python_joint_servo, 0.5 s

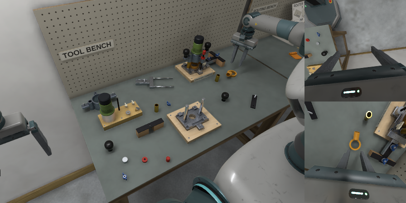R joints 96 57 -107 57 -80 82 -108, 666 -624 77, 0 0 -100, 96 28 0, 41. L joints 130 78 -117 111 102 -98 32, 472 503 220, 0 0 -100, 0 100 0, 128. Torso joints 696. Base. Camera 38 309 761, 61 -34 -71, -49 -87 0
right.servo_j([1.682, 0.995, -1.875, 0.987, -1.404, 1.425, -1.879])
right.gripper.move(0.041)
left.servo_j([2.269, 1.363, -2.047, 1.941, 1.773, -1.715, 0.560])
left.gripper.move(0.128)
torso.move(0.696)
base.move(0.000, 0.000, 0.000)

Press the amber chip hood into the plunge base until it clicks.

right.servo_j([1.718, 1.020, -1.875, 1.088, -1.419, 1.446, -1.804])
base.move(0.000, 0.000, 0.001)
